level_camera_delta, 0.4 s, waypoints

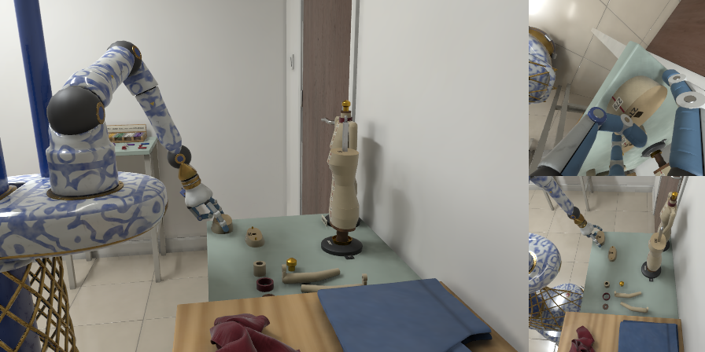R -180 518 1319, 35 93 7, 92 -36 18, 106, tips 0 27 98, 68 39 147, -68 39 147. Base. Camera 533, 0 26 97, 100 2 0

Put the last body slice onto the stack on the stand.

R500500500500500500473t500500500i485492501m514492501 B500500500
